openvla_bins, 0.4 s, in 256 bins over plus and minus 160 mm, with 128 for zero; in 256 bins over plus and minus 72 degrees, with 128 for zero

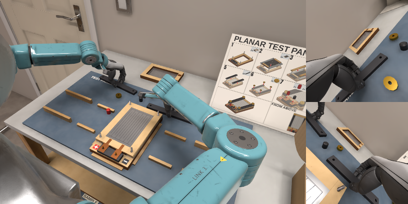R 70 39 838, -1 74 67, 41 -61 68, 20, tips 16 30 124, 20 65 125, 4 65 125. L -161 -86 977, 0 74 67, -61 53 -59, 20, tips 16 -30 124, 21 -65 125, 4 -65 125. Base. Camera 614, 0 -74 -67

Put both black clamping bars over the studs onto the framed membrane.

128 122 123 128 128 128 13 128 128 128 128 128 128 128 128 128 128 122 123 128 128 128 14 128 128 128 128 128 128 128 128 128 128 128 128
